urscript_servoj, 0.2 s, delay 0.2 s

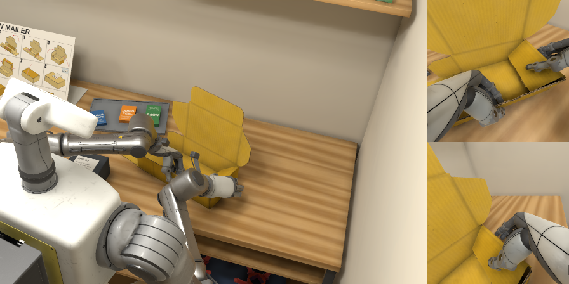R joints 17 11 -36 100 -27 -81 125, 657 -131 861, 62 35 -70, 40 -91 -10, 55, tips 14 21 136, 24 93 139, 6 92 135, -11 102 131. L joints 43 30 -55 97 50 -66 65, 610 15 825, -38 -37 -84, -92 17 34, 6, tips 17 -38 132, 24 -59 132, 6 -60 131, -11 -59 129. Torso joints 767. Base. Camera -461 -586 2111, 68 30 -67, 45 -89 6
servoj([0.2939, 0.1838, -0.6293, 1.7427, -0.4631, -1.4064, 2.1871]) # right
rq_move(120) # right
set_thumb([0.014, 0.021, 0.136]) # right
set_index([0.024, 0.093, 0.139]) # right
set_middle([0.006, 0.092, 0.135]) # right
set_ring([-0.011, 0.102, 0.131]) # right
servoj([0.7426, 0.5271, -0.9684, 1.6856, 0.8670, -1.1493, 1.1350]) # left
rq_move(241) # left
set_thumb([0.017, -0.038, 0.132]) # left
set_index([0.024, -0.059, 0.132]) # left
set_middle([0.006, -0.060, 0.131]) # left
set_ring([-0.011, -0.059, 0.129]) # left
set_torso([0.767])
set_base([0.000, 0.000, 0.0000])

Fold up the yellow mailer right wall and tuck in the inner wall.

servoj([0.3352, 0.1981, -0.6921, 1.7182, -0.4653, -1.5190, 2.2540]) # right
rq_move(172) # right
set_thumb([0.013, 0.017, 0.134]) # right
set_index([0.025, 0.089, 0.135]) # right
set_middle([0.006, 0.080, 0.135]) # right
set_ring([-0.011, 0.085, 0.131]) # right
servoj([0.7267, 0.5226, -0.9688, 1.6668, 0.8866, -1.1374, 1.1293]) # left
rq_move(255) # left
set_thumb([0.018, -0.043, 0.131]) # left
set_middle([0.006, -0.061, 0.130]) # left
set_ring([-0.013, -0.076, 0.135]) # left
set_torso([0.766])
set_base([0.000, 0.000, -0.0001])
